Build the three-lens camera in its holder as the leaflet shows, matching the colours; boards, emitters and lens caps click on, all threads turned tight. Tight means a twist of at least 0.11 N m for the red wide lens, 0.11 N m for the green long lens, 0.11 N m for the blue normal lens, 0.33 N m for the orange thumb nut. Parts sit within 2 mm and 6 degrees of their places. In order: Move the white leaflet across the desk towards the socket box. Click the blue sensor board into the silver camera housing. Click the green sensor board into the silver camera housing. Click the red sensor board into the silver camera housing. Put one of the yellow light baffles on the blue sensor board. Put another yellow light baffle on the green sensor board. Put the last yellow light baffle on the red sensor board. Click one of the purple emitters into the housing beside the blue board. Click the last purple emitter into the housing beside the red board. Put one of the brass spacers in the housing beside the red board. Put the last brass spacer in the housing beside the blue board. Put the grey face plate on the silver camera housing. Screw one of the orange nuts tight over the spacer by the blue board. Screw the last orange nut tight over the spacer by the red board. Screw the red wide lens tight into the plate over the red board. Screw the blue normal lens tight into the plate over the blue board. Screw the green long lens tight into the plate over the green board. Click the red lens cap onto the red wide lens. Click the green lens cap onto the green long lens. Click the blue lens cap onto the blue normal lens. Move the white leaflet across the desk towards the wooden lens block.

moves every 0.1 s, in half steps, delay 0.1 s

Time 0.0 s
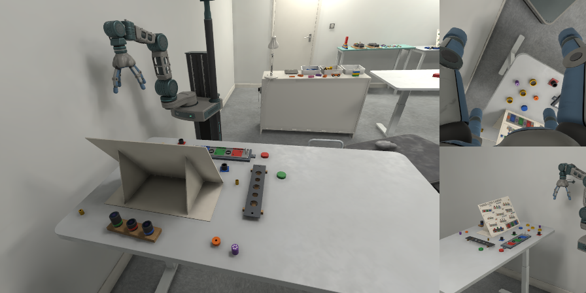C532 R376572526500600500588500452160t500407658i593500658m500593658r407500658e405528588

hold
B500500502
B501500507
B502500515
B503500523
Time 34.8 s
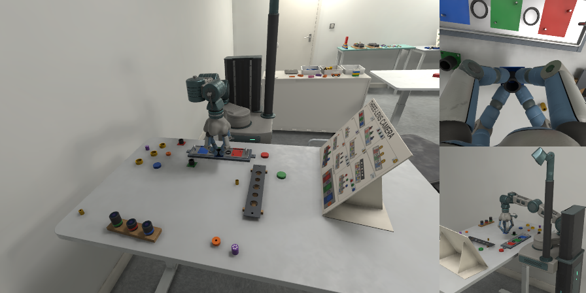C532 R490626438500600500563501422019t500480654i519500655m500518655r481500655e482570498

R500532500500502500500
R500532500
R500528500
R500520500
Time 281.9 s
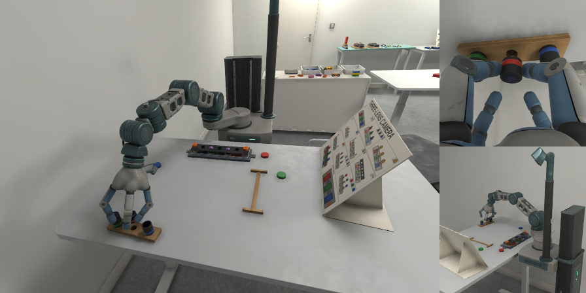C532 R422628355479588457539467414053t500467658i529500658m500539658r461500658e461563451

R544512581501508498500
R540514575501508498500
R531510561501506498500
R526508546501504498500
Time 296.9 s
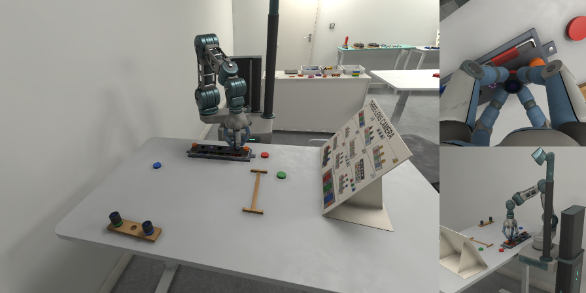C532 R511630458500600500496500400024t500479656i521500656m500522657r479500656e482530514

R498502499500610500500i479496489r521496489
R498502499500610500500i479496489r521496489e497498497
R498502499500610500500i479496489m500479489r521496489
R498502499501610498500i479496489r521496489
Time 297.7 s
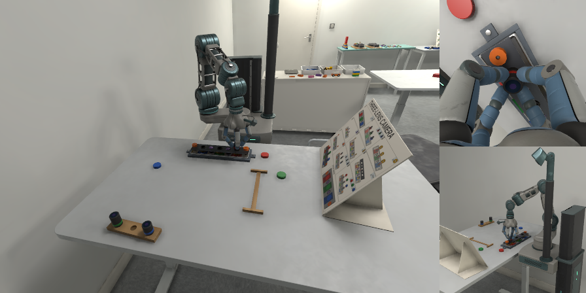C532 R511630457500600500400500509024t500479656i521500656m500522657r479500656e482530513

R500502500500608500500i479496489r521496489
R500502500500602500500i479496489r521496489
R500502500500564500500i479496489r521496489
R500502500498524499500i479496489r521496489
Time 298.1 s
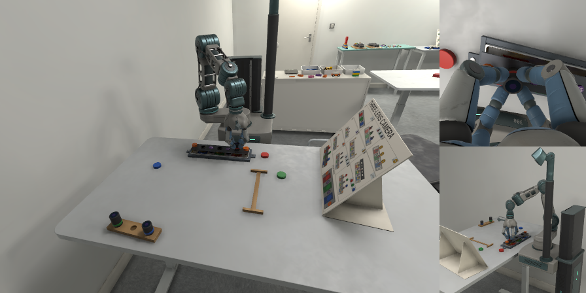C532 R511630457500600500433500574024t500479656i521500656m500522657r479500656e483531514

Ri479496489r521496489
R500502500500500500500i479496489r521496489
Ri479496489r521496489
R500502500500498500500t500508496i484497492m500484492r516497492
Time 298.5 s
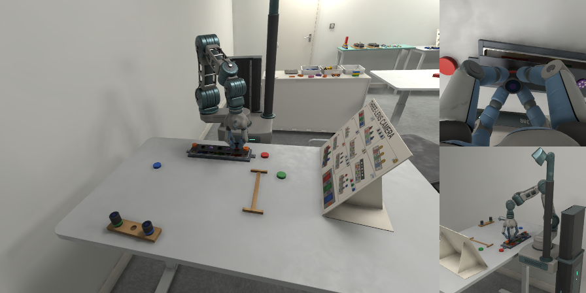C532 R511630457500600500436500577024t500479656i521500656m500522657r479500656e483531514

R500502500500494500500t500503499i494499498m500494498r506499498
R500500500500488500500t500499500i501500500m500501500r499500500
R500500500500474500500t500497500i503500500m500503500r497500500
R500500500500456500500t500495500i505500500m500505500r495500500
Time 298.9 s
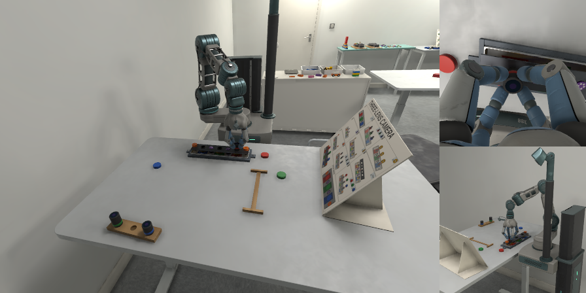C532 R511630457500600500432500573027t500478657i523500657m500524657r477500657e483531514

R500498500500428500500
R498498499500404500500
R500498500500392500500t500498500i502500500m500502500r498500500
R500498500500390500500t500498500i502500500r498500500e500498500
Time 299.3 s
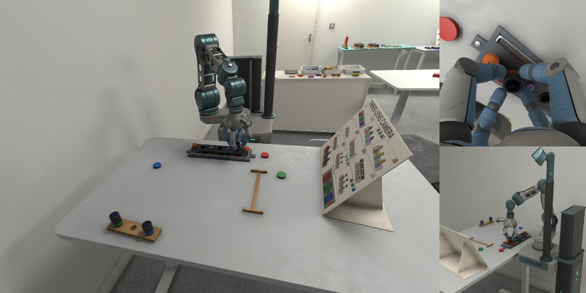C532 R511630457500600500401500514036t500473657i527500657m500528657r473500657e481530513

R500498500500390500500
R499498502500390500500t500498501i502500501
R500500500500390500500
R500502500500390500500m500501501
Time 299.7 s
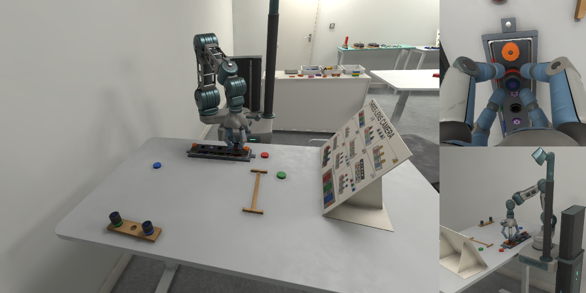C532 R511630457500600500416500445039t500471657i529500657m500529657r471500657e481529513

R500500500500390500500m500501500
R500500500499390502500r499500501
R501500498499390502500
R500500500502390501500
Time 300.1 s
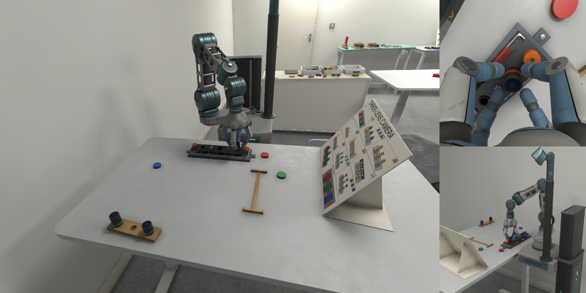C532 R511630457500600500483500401040t500470658i530500658m500530657r471500657e480529512

R500500500502390501500
R500500500500390500500
R500500500500390500500
R500500500499390502500
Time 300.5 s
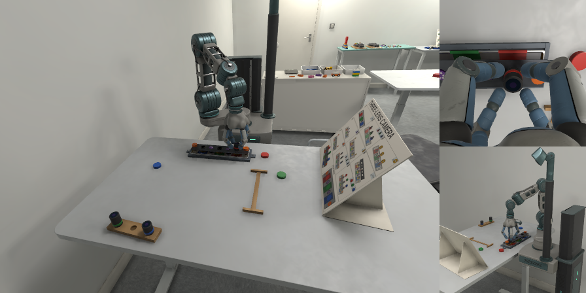C532 R511630457500600500560500420040t500470658i530500658m500530657r470500658e479529511

R500500500499390502500
R500500500500390500500
R500500500500390500500
R500500500500390500500
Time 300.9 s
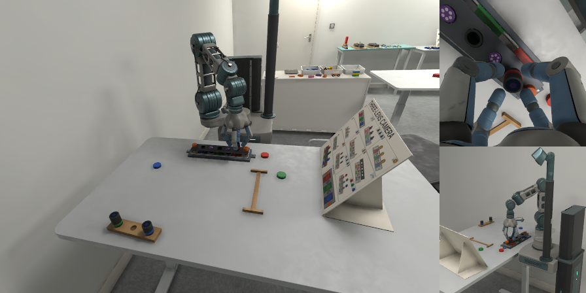C532 R511630457500600500599500489040t500470658i530500658m500530657r470500658e478528511

R500500500499390502500
R500500500499390502500
R501500498500390500500
R500500500500390500500
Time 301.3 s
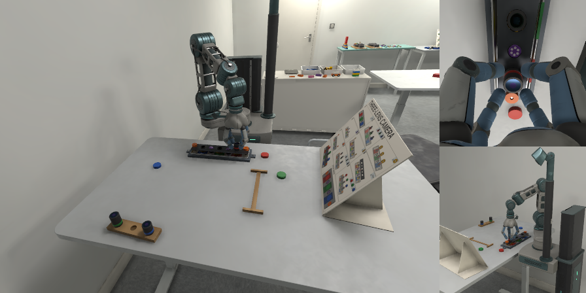C532 R511630457500600500576500565040t500470658i530500658m500530657r470500658e478528511

R500500500500390500500
R500500500500398500500
R500500500500436500500
hold
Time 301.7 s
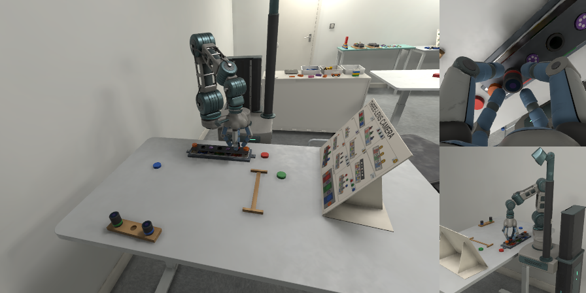C532 R511630457500600500510500599040t500470658i530500658m500530657r470500658e478529510

hold
hold
R500500500500504500500t500505500i494500500m500490501r506500500
R500500500500510500500
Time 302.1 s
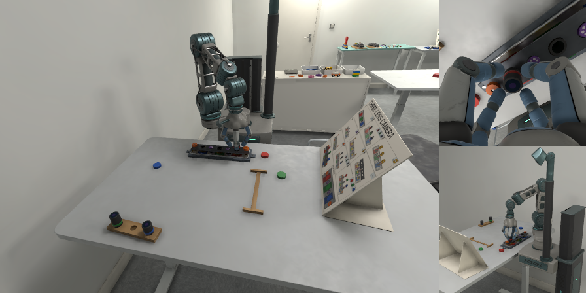C532 R511630457500600500507500600040t500470658i530500658m500529657r470500658e478529510

R500502500500524500500t500505500i494500500m500495500r506500500
R500502500500544500500t500505500i494500500m500499500r506500500
R500502500500572500500t500501499i498500499m500496498r503500499
R500502500500596500500t500503498i494500497m500490496r507500497
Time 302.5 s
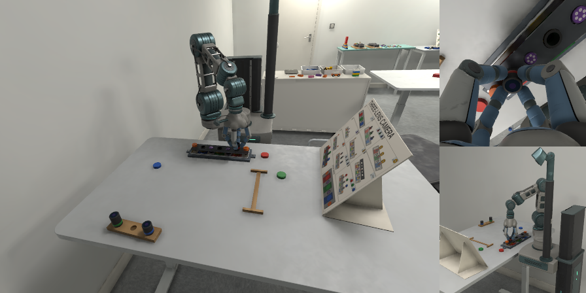C532 R511630457501600500531500595028t500477658i523500658m500523658r476500658e478529510

R500502500500606500500t500507496i488500494m500484493r512500493e507500503
R501500498500608500500t500509496i486500493m500482492r515500492
R500500500500610500500i486500493m500483492r514500493
R499500497500610500500
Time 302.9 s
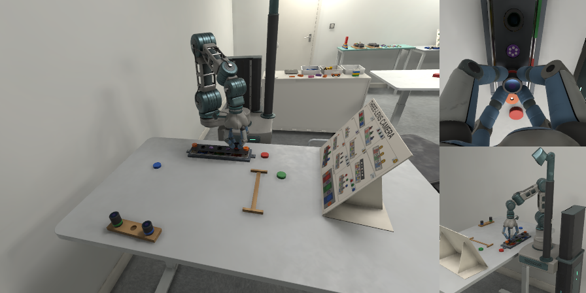C532 R511630458500600500589500546025t500478656i522500657m500521658r478500657e479529511

R499498497500608500500
R498500499500608500500
R498500499500610500500
R498500499500610500500
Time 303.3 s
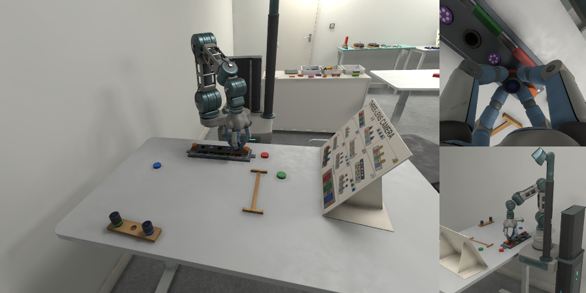C532 R511630457500600500595500467024t500478656i522500657m500521658r478500657e479529511

R498500499500610500500
R498500499500610500500
R498500499500608500500e507504505
R498500499500608500500
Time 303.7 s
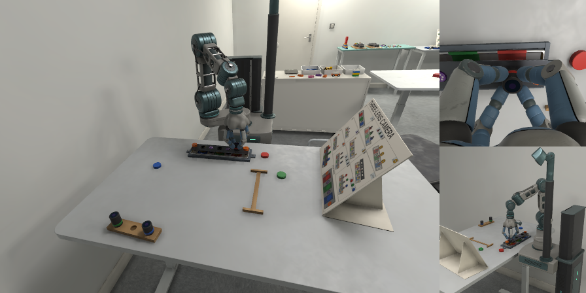C532 R511630457500600500541500409024t500478656i522500657m500521658r478500657e479529511

R500498500500610500500
R500500500501610498500
R500500500501608498500
R500498500500608500500
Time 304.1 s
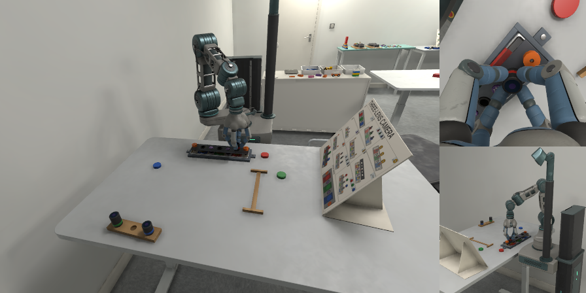C532 R511630457500600500463500407024t500478656i522500657m500521658r478500657e480529512

R500500500500610500500
R500500500500610500500e507502509
R500498500500608500500
R500498500500608500500
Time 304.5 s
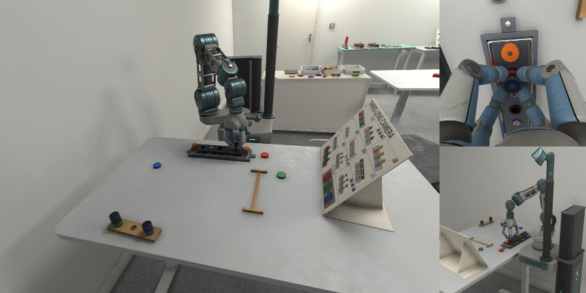C532 R511630457500600501407500463024t500478656i522500657m500521658r478500657e481530512

R500500500498610499500
R500500500498610499500
R500500500500608500500
R501500498500600500500
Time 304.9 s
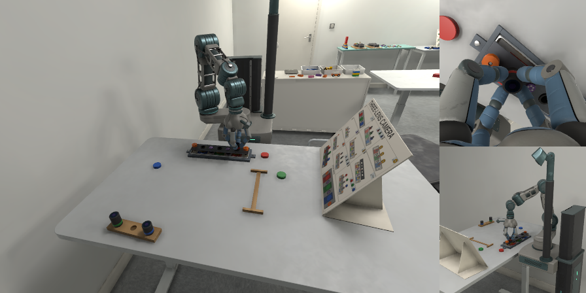C532 R511631457500600500409500542024t500478656i522500657m500521658r478500657e482530513

R500498500500564500500
R500498500498524499500
hold
R501500498500500500500
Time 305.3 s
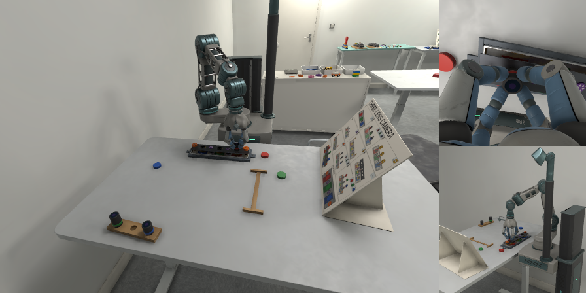C532 R511631457500600500432500573024t500478656i522500657m500521658r478500657e483530514

hold
hold
R500498500498496499500t500505498i490499496m500487494r510499496
R500498500500490500500t500502499i497500498m500495498r503500498
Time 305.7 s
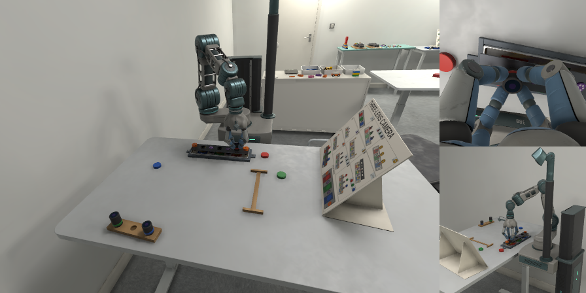C532 R511631457500600500431500573024t500478656i522500657m500521658r478500657e483530514

R501496498500474500500t500499500i501500500m500501500r499500500
R501496498500456500500t500497500i503500500m500503500r497500500
R500496500500428500500t500495500i505500500m500505500r495500500e501500503
R500498500500404500500t500496500
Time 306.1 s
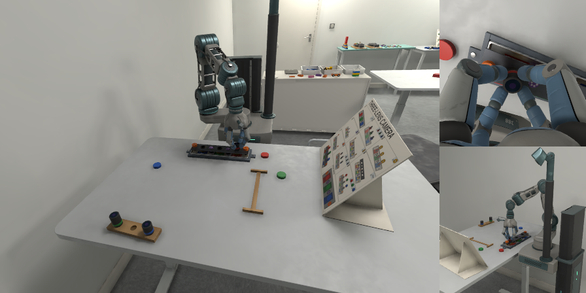C532 R511630457500600500415500553030t500475656i524500657m500524658r475500657e482530514

R502500501500392500500t500498500m500505500
R500502500500390500500t500499500i503500500r498500500
R498502499500390500500t500499500
R499500502500390500500t500498501
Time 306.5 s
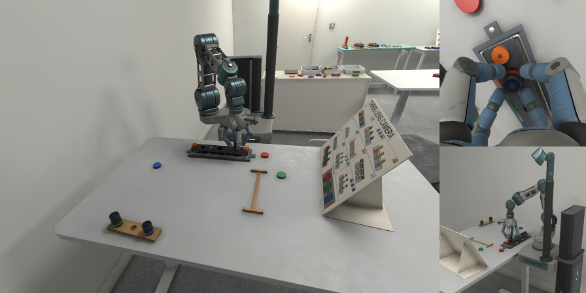C532 R511630457500600500403500477038t500472656i528500657m500529658r471500657e481530513

R500500500502388501500r499500500
R501500498502388501500
R500500500500390500500
R500498500500390500500
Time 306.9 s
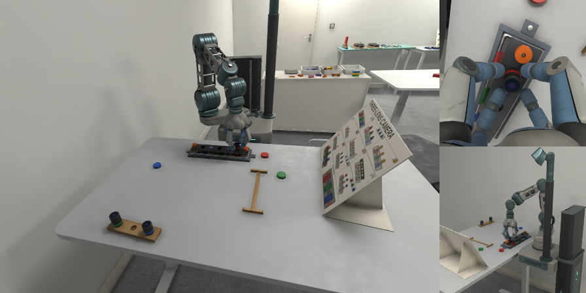C532 R511630457500600501451501413040t500470657i529500657m500530658r471500657e480529512

R500500500499390502500
R500500500499390502500
R500500500500390500500
R500500500500390500500
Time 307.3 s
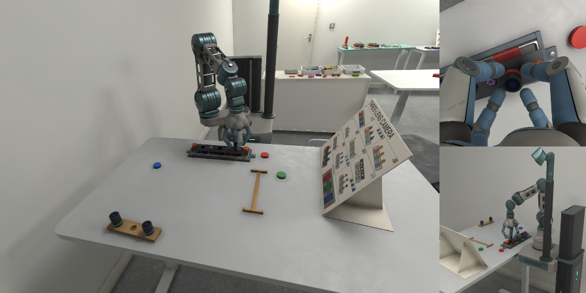C532 R511630457500600500530500405040t500470657i529500657m500530658r470500657e479529511

R500500500500390500500
R500500500499390502500
R500500500499390502500
R500500500502390501500
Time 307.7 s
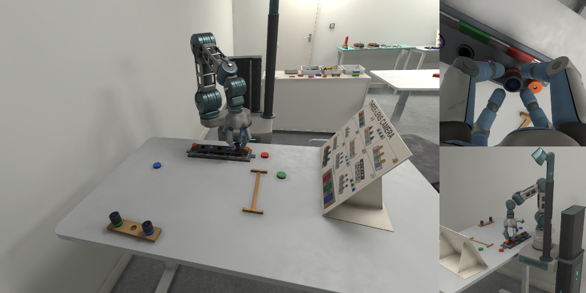C532 R511630457500600499590500457040t500470657i529500657m500530658r470500657e478529511

R502500501502390501500
R500500500499390502500
R500500500498390499500
R500500500500390500500
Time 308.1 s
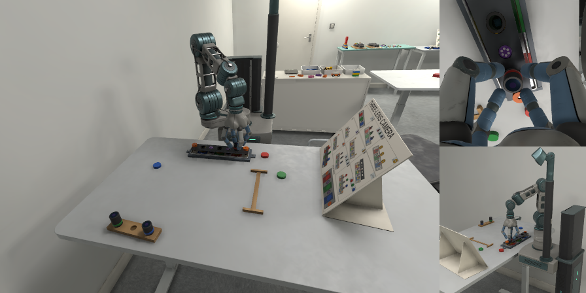C532 R511630457500600500593500536040t500470657i529500657m500530658r470500657e478529511

R500500500499388502500
R500500500499390502500
R500500500500390500500
R500500500500396500500
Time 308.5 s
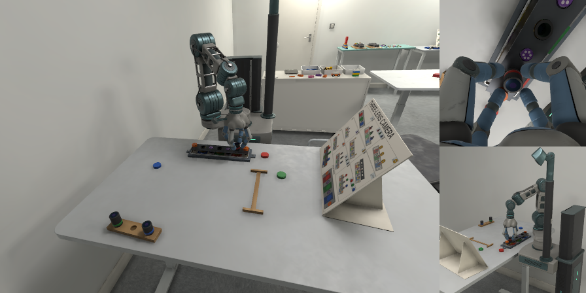C532 R511630457500600500537500593040t500470657i529500657m500530658r470500657e478529511

R500500500500434500500
hold
hold
hold
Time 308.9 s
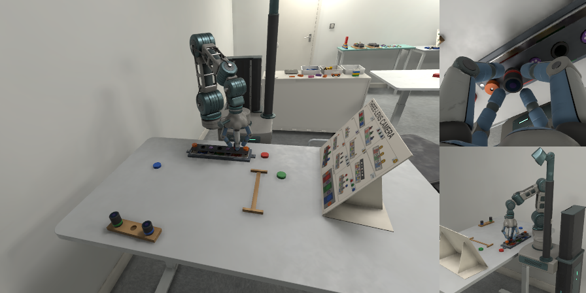C532 R511630457500600500498500600040t500470657i529500657m500530658r470500657e478529510

R500500500500504500500t500505500i491500500m500494499r510500500
R500500500500510500500
R500502500500526500500t500505500i496500501m500494500r505500500
R500502500500544500500t500505500i501500500m500495500
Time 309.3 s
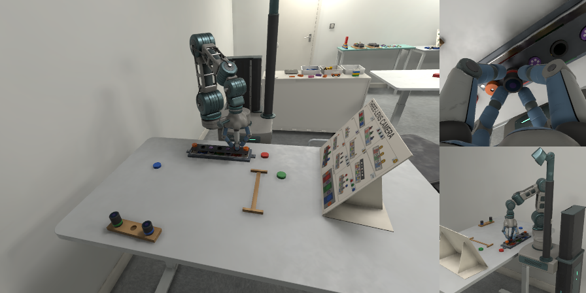C532 R511630457500600500504500600031t500475657i523500657m500525657r477500658e478529510

R500502500500572500500t500505500m500496500
R500502500500596500500t500502499i494500498m500496498r506500498
R500502500500608500500t500505497i487500495m500490495r513500495e507498503
R500500500500610500500t500508495i483500493m500485492r517500492
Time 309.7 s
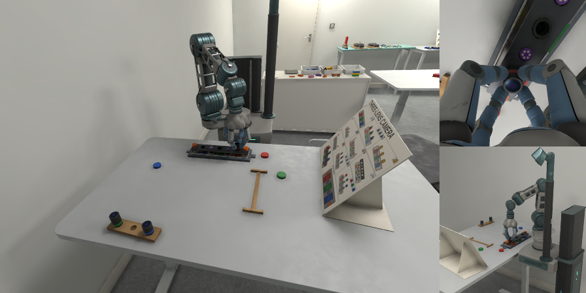C532 R511630457500600500558500581026t500478657i523500657m500523658r478500657e478529510

R500500500500610500500i485500493m500486493r515500493
R501500498500610500500
R501498498500612500500
R500498500498612499500
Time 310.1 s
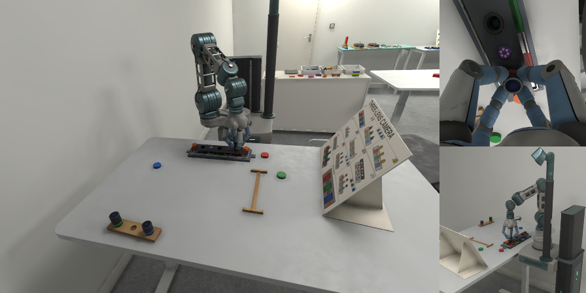C532 R511631457499600500599501513024t500478656i522500657m500522657r479500657e479529511

R500500500500610500500
R500500500501610498500
R500498500501610498500
R500498500500610500500
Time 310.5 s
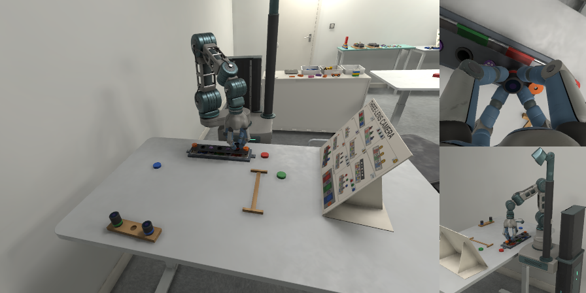C532 R511631457500600500577500436024t500478656i522500657m500522657r479500657e479529511

R500500500500610500500e507502505
R501500498500610500500
R500498500500610500500
R501500498500610500500
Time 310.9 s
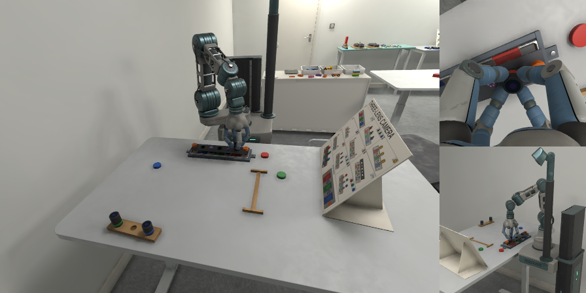C532 R511631457499600500506500400024t500478656i522500657m500522657r479500657e480529511

R500500500498612499500
R500498500498612499500
R501498498500610500500
R501500498500610500500e508504508
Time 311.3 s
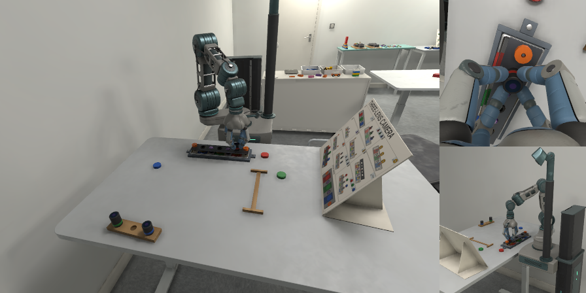C532 R511631457499600501424500435024t500478656i522500657m500522657r479500657e481529512

R501500498498610499500
R500498500498610499500
R501498498501610498500
R501498498500612500500
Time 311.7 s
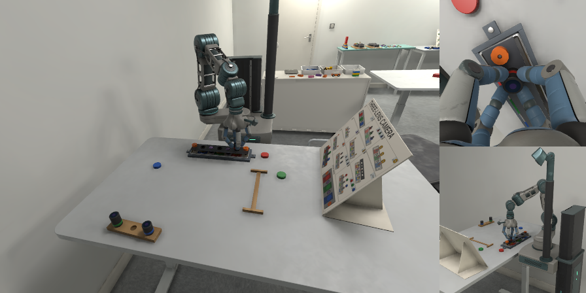C532 R511631457500600501400500501024t500478656i522500657m500522657r479500657e482530513

R500500500498610499500
R500500500498602499500
R500498500500566500500
hold
